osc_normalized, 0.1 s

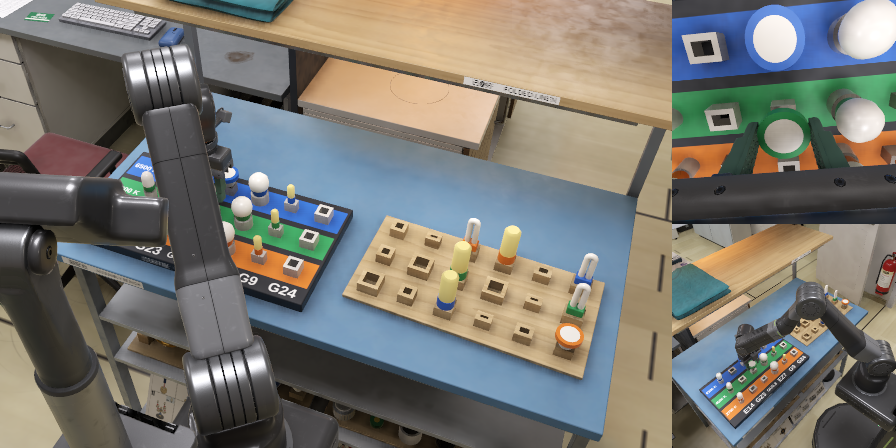R 551 321 949, 0 0 -100, -1 -100 0, 49. Base. Camera -411 -335 1997, 66 25 -71, 36 -93 1

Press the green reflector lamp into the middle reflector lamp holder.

[0.001, 0.001, -0.022, 0.000, 0.000, 0.000, 0.30, 0.000, 0.000, 0.000]
